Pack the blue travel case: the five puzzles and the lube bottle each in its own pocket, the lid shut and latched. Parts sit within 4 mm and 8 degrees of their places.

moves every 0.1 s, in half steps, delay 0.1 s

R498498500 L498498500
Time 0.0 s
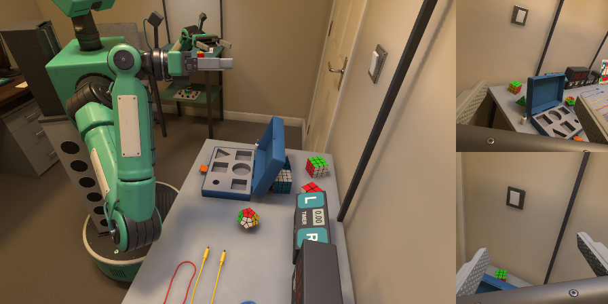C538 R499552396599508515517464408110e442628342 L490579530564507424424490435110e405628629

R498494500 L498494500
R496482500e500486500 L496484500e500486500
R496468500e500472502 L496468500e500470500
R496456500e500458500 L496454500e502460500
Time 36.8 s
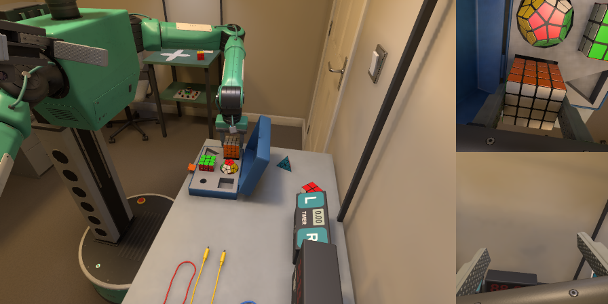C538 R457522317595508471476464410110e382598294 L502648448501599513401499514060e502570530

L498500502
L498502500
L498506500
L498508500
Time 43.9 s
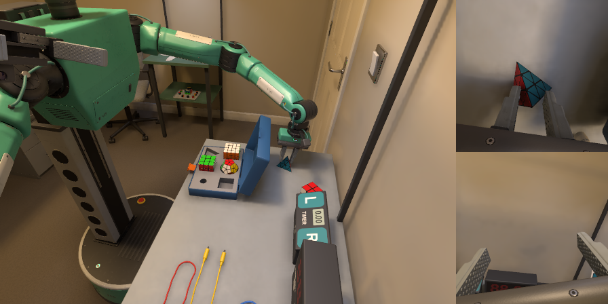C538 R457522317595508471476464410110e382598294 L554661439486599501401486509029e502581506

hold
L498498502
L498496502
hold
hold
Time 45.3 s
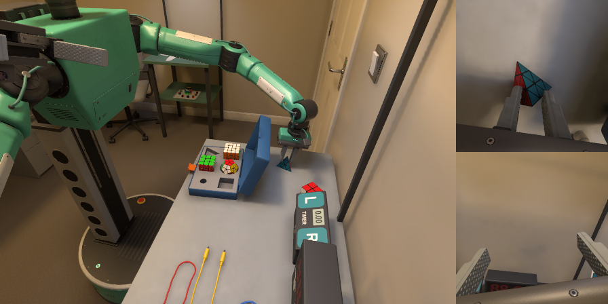C538 R457522317595508471476464410110e382598294 L554660439486599501401486509026e503581506

hold
L498502502500500500497
hold
L498500502
L498498502
L498496502
hold
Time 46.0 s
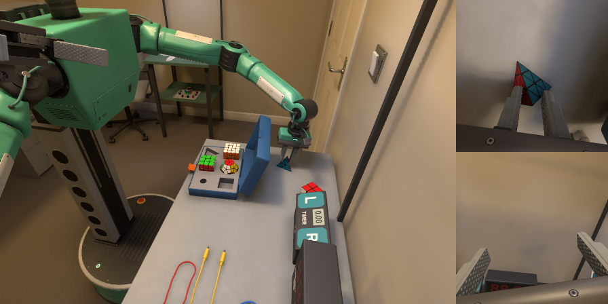C538 R457522317595508471476464410110e382598294 L554660439486599501401486509025e503581506

hold
hold
L498498502500500500497
hold
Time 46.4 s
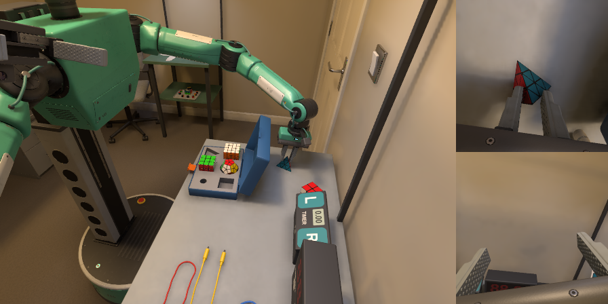C538 R457522317595508471475464410110e382598294 L554659439486599501401486509023e503580506

L498498502
hold
L498500502500500500497
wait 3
L498500502500500500518
hold
L498508502
L498514502498500500497
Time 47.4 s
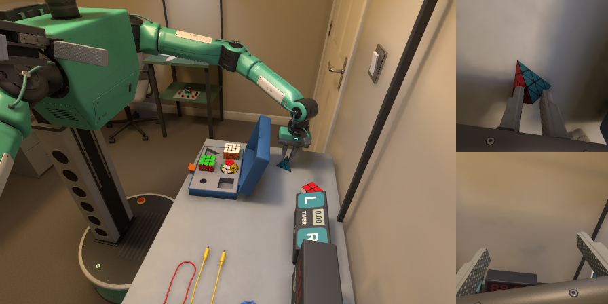C538 R457522317595508471476464410110e382598294 L554659439486599502401486509021e503580506

hold
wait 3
L498508502500500500508
hold
hold
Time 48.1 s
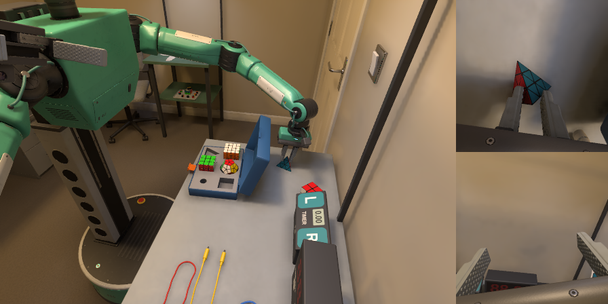C538 R457522317595508471475464410110e382598294 L554660439486599501401486509023e502581506

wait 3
L498506502
L498504502
L498502502
hold
hold
L498500502
L498498502
L498496502
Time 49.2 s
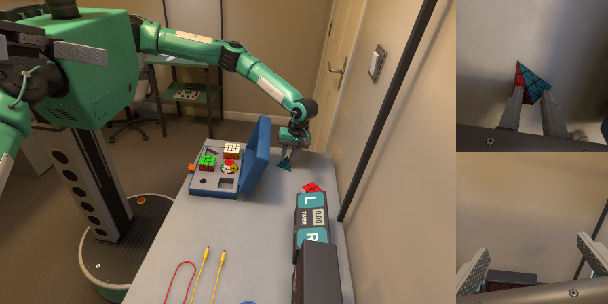C538 R457522317595508471476464410110e382598294 L554660439486599501401486509023e503581506

hold
hold
L498500504500500500508
L498500504500500500507
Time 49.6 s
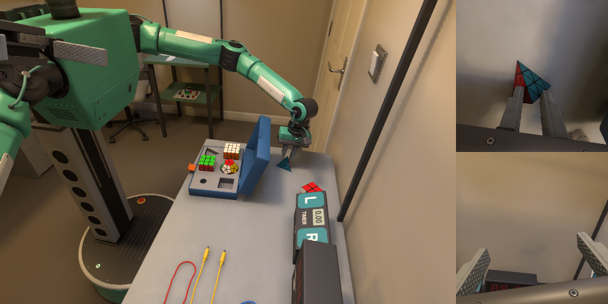C538 R457522317595508471475464410110e382598294 L554659439486599501401486509021e503580506

L498504502
L498508502
L498508502500500500507
hold
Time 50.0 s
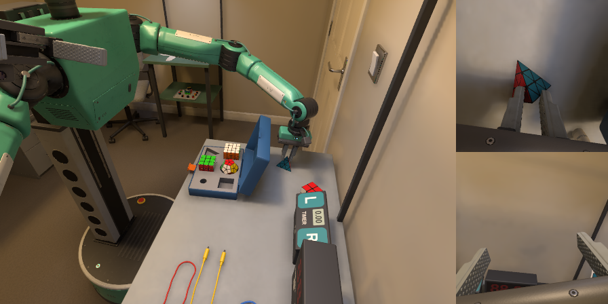C538 R457522317595508471475464410110e382598294 L554659439486599501401486509020e503580506

hold
L498506502
L498504502
L498502502
hold
hold
L498500502
L498496502
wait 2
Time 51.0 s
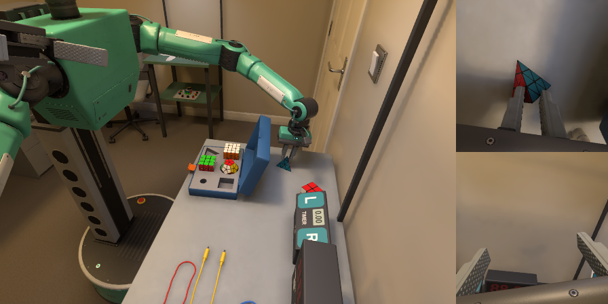C538 R457522317595508471476464410110e382598294 L554659439486599501401486509020e503580506

hold
L498500502500500498508
hold
L498500502500500500508
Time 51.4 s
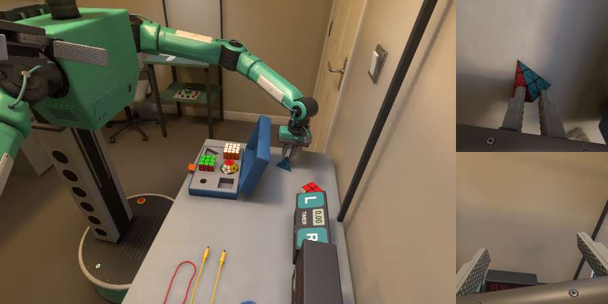C538 R457522317595508471475464410110e382598294 L554658439486599501401486509018e503580507

hold
hold
L498498502
L498496502
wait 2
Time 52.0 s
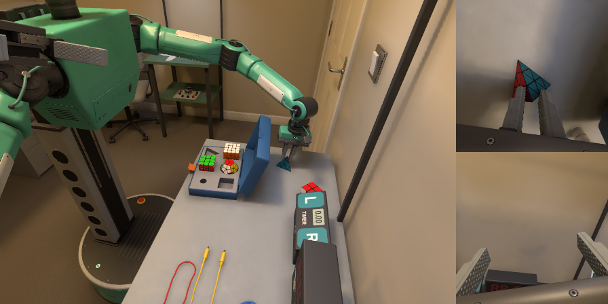C538 R457522317595508471476464410110e382598294 L554658439486599501401486509017e503580507

L498498502500500500508
hold
hold
L498500502500500500508
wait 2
L498498502500500500508
L498496502
hold
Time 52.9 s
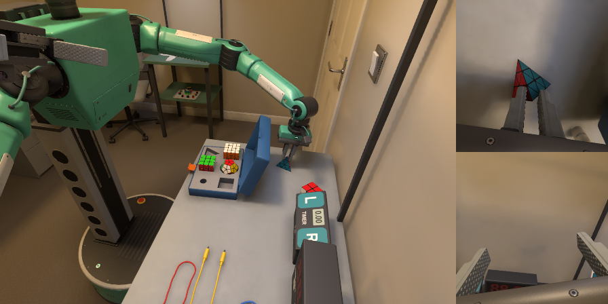C538 R457522317595508471476464410110e382598294 L554658439486599502401486509015e503579507

L498498502498500500508
hold
L496500502500500500508
L496500502500500500532
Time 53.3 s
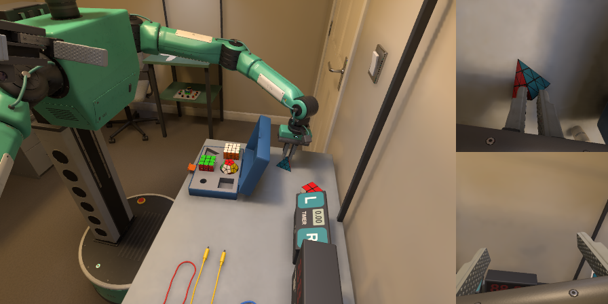C538 R457522317595508471476464410110e382598294 L554657439486599501401486509014e503579507

hold
hold
hold
L498496502
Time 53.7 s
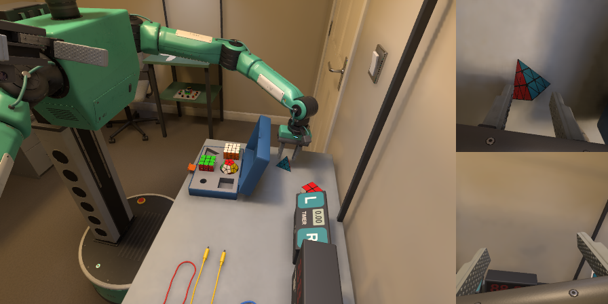C538 R457522317595508471476464410110e382598294 L554658439486599501401486509046e503579507

L500488502
L500478502
L500476502
L500480502
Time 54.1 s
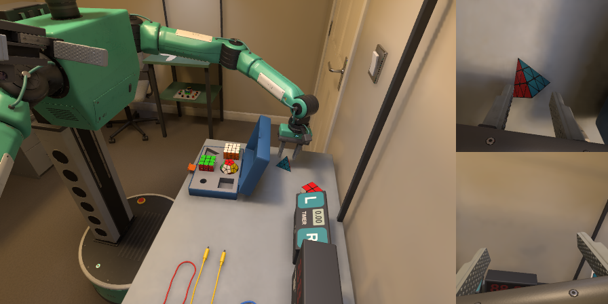C538 R457522317595508471476464410110e382598294 L554655439486599501401486509046e503578508

L498488502
hold
hold
hold
L500486502
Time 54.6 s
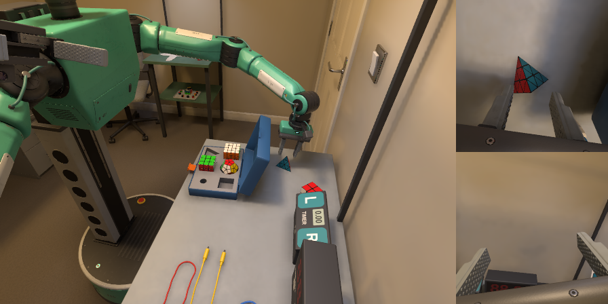C538 R457522317595508471476464410110e382598294 L554653439486599501401486509046e503577508

L500472502
L500456502
L500452500502500498500
L498474502
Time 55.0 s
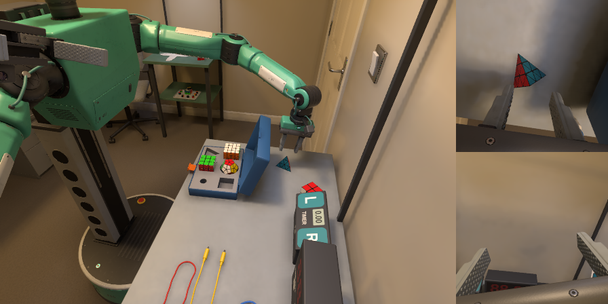C538 R457522317595508471476464410110e382598294 L555646439486599501401486509046e504575509

L496504502500500500500
L498512502
hold
hold
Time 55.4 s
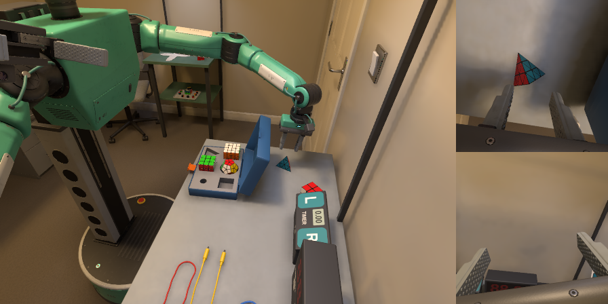C538 R457522317595508471476464410110e382598294 L555646439487599502401486509046e504573509

hold
L498508504
L496520504
L494538502
L494550502
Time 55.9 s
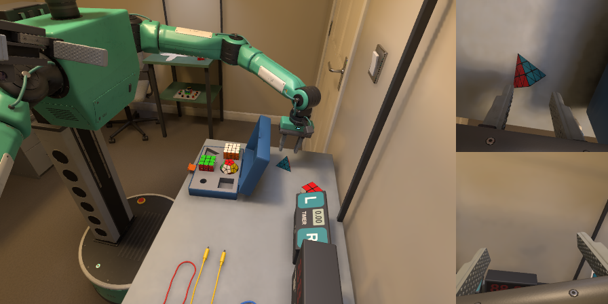C538 R457522317595508471476464410110e382598294 L554648439487599502401486509046e504575509

L494550502
L494542502500500500497
L496528502
L498516502500500500497
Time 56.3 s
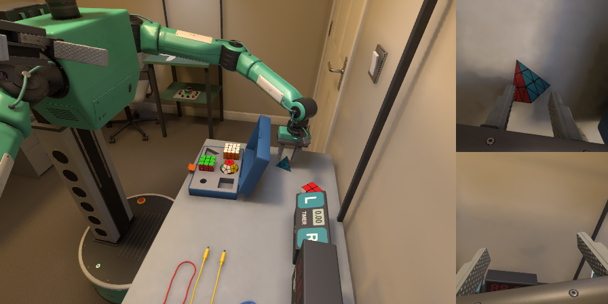C538 R457522317595508471476464410110e382598294 L554659439486599502401486509043e503580507

L498506502
hold
L498498504500500500497
hold
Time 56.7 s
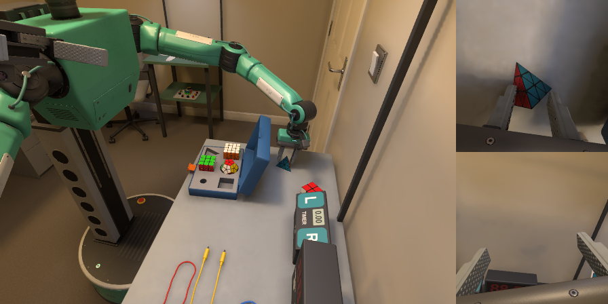C538 R457522317595508471476464410110e382598294 L553661439486599502401486509036e502581506

L498498502498500500497
hold
L498498502500500500497
hold
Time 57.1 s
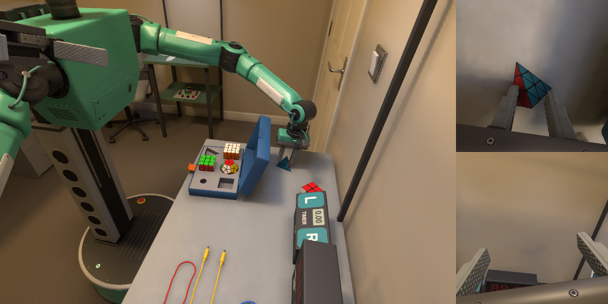C538 R457522317595508471476464410110e382598294 L553661439486599501401486509031e502581507

L498498502500500500497
hold
hold
L498502502500500500497
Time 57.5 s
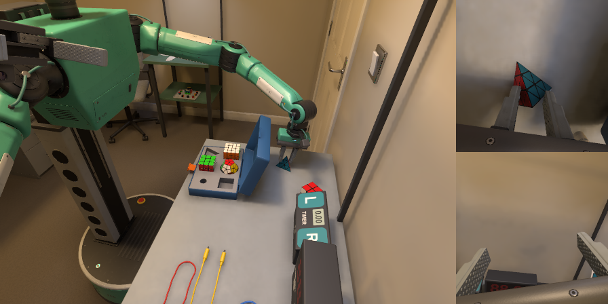C538 R457522317595508471475464410110e382598294 L553661439486599502401486509028e502581506

hold
hold
L498498502
L498496502
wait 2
L498496502
